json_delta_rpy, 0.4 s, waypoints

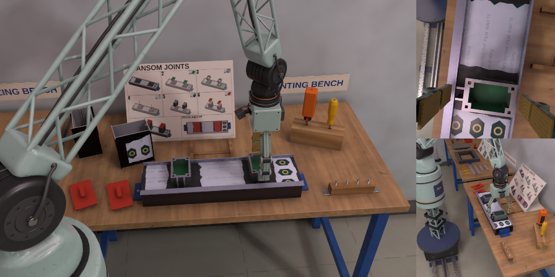R 744 -66 107, 0 0 -100, 73 68 0, 134. Base. Camera -130 -600 993, 60 52 -61, 64 -77 -3

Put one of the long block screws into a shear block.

{"arm": {"position": {"x": 12.7, "y": -22.9, "z": 25.5}, "rotation": {"roll": 0.0, "pitch": -0.2, "yaw": 9.6}, "grip": 0.53}, "base": {"forward": 0.1, "left": 0.1, "turn_left": 0.0}}
